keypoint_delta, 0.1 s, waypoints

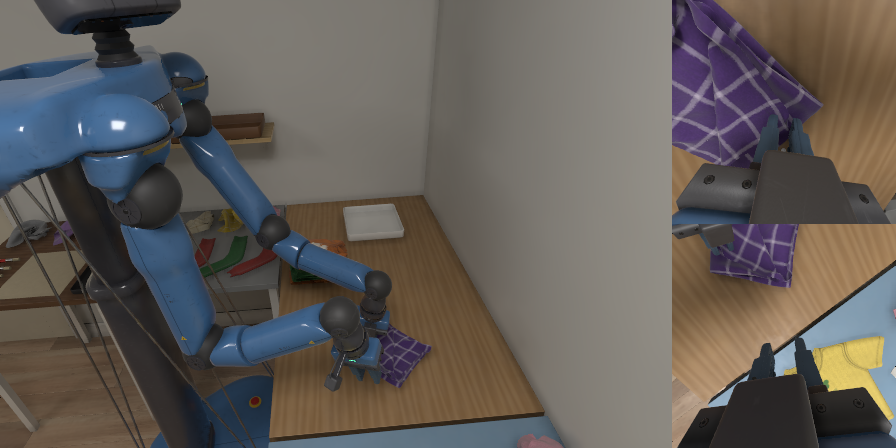R 39 744 563, 25 96 15, 92 -18 -35, 28. L 46 876 762, -12 99 2, -98 -12 16, 17. Camera 895, -2 53 85, 100 5 0

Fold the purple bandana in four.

R501500501499500499499501499 L500500501506501499498500500
